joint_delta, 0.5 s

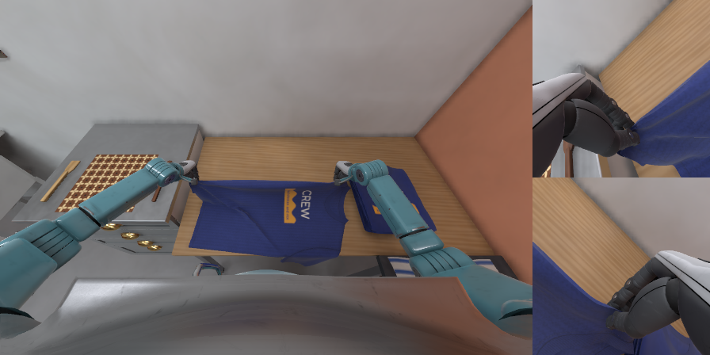R joints 18 25 -18 81 19 -55 15, 511 -298 960, 0 0 -100, 100 0 0, 0, tips 11 32 125, 21 45 124, 4 49 126. L joints 31 41 -51 80 27 -45 40, 512 301 959, 0 0 -100, -100 0 0, 0, tips 18 -35 125, 21 -51 126, 5 -50 125. Torso joints 536. Base. Head 0 55. Camera 89 0 1582, 57 0 -82, 0 -100 0

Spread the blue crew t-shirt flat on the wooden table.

R551471485381505562470499t509541480i497478487m501486492 L532444488380516552454500t502461480i497526486m499511493
